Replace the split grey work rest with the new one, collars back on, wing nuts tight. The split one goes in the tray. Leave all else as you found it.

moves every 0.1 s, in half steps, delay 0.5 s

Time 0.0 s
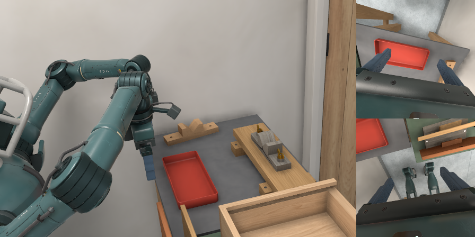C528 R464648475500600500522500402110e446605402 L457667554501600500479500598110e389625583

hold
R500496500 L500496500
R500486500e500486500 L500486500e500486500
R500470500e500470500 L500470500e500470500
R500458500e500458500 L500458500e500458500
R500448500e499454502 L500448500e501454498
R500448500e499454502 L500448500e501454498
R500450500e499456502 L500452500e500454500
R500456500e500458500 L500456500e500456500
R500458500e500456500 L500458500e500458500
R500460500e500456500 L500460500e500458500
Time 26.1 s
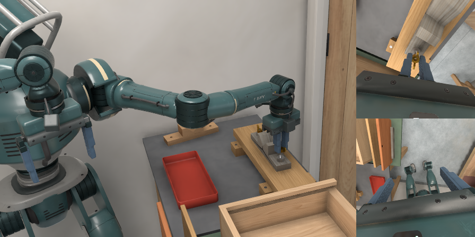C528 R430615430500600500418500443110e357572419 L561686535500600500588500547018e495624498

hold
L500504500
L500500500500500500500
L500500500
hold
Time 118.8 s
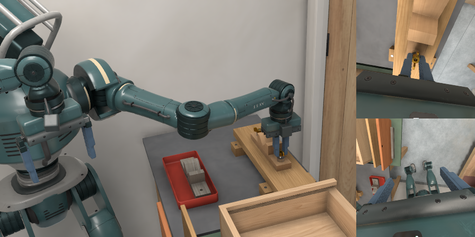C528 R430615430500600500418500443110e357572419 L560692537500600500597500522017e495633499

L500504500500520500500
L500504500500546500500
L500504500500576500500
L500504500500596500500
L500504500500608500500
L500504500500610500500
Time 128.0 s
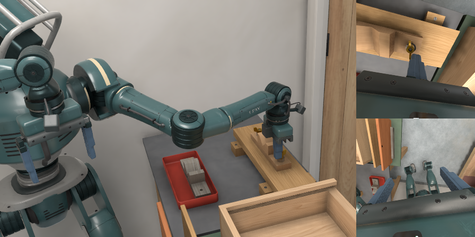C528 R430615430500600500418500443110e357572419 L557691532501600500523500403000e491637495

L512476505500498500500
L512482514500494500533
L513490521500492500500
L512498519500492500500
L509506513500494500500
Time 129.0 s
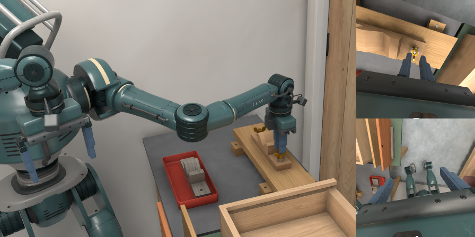C528 R430615430500600500418500443110e357572419 L560687536500600500529500404029e495634499

L500516500
L500510500
hold
hold
L500500500500500500467
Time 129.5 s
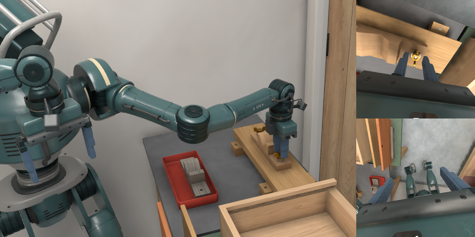C528 R430615430500600500418500443110e357572419 L560692537500600500530500405033e495637500

hold
hold
hold
hold
hold
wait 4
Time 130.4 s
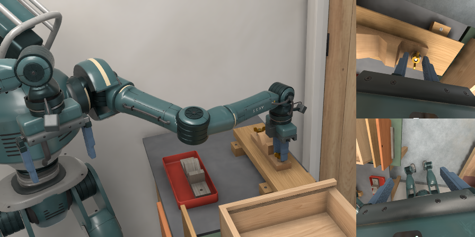C528 R430615430500600500418500443110e357572419 L560694537500600500530500405027e495637500

L500500500500520500500
L500500500500544500500
L500500500500570500500
L500500500500588500500
L500500500500598500500
L500500500500602500500e497518504
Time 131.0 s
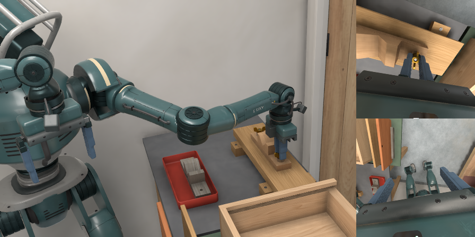C528 R430615430500600500418500443110e357572419 L560694537500600500529500404017e495638500

L500500500500602500500
L501500502500602500500
L501500502501602502500
L501500502501600502500
L500500500500588500500
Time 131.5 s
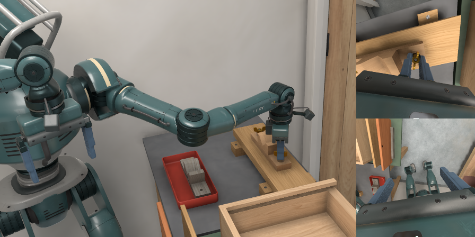C528 R430615430500600500418500443110e357572419 L560694537500600500459500409017e494640500

L500500500500574500500
L501500502500566500500
L501500502500564500500
L500500500500564500500
L500500500500562500500
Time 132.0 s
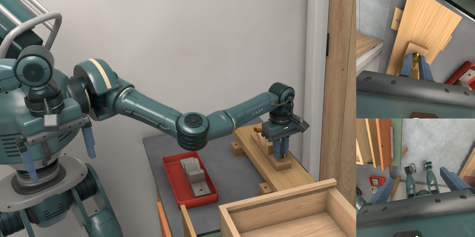C528 R430615430500600500418500443110e357572419 L560694537500600500403500476017e494644502

L500500500500552500500
L500500500500538500500
L500500500500522500500
hold
hold
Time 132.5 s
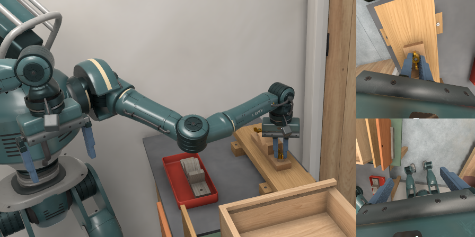C528 R430615430500600500418500443110e357572419 L560694537500600500406500534016e494646502

L500500500500502500517
hold
hold
hold
hold
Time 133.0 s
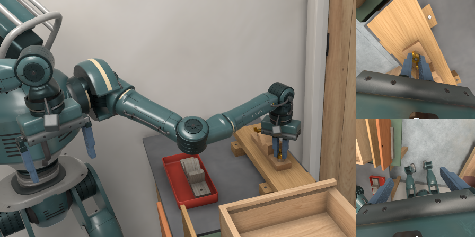C528 R430615430500600500418500443110e357572419 L560694537500600500415500553016e494647503

hold
L500490500
L500476500
L500456500e504486498
L500440500e509478500
L500422500
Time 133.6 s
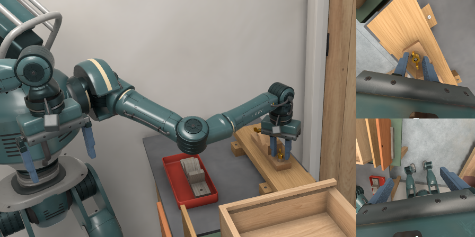C528 R430615430500600500418500443110e357572419 L560694537500600500416500554033e494647503

L499412498500500500540e513448494
L499414498501500502540e510430488
L500424500501500502540e508424489
L500446500500500500540e505440493
L500466500500500500540e503460496
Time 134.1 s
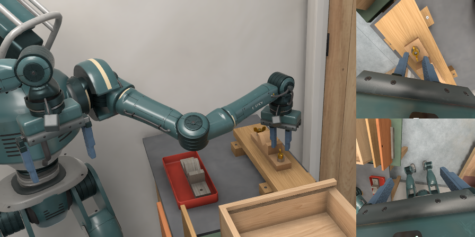C528 R430615430500600500418500443110e357572419 L560681537501600500416500554033e495642502

L500486500500500500540
L500496500500500500540
hold
hold
hold
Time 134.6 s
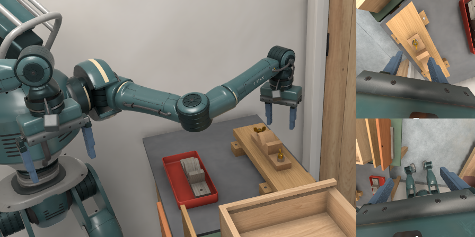C528 R430615430500600500418500443110e357572419 L560664537500600500416500554070e497626500

hold
hold
hold
hold
hold
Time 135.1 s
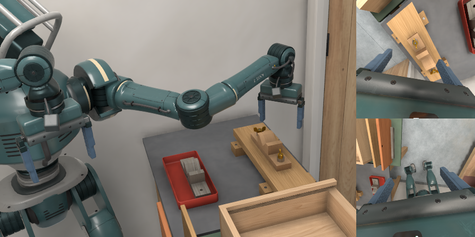C528 R430615430500600500418500443110e357572419 L560664537500600500416500554110e497625500

hold
hold
hold
hold
hold
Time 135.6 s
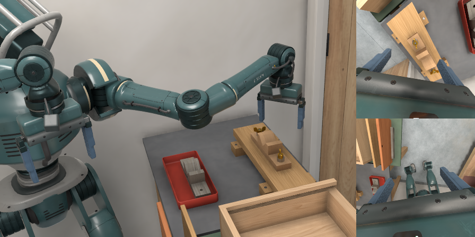C528 R430615430500600500418500443110e357572419 L560664537500600500416500554110e497625500

hold
hold
hold
hold
hold
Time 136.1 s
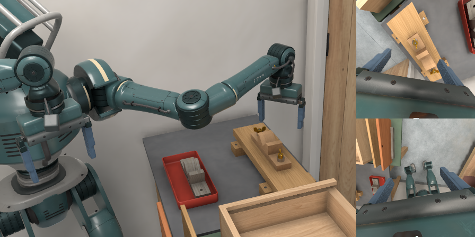C528 R430615430500600500418500443110e357572419 L560664537500600500416500554110e497625500

done
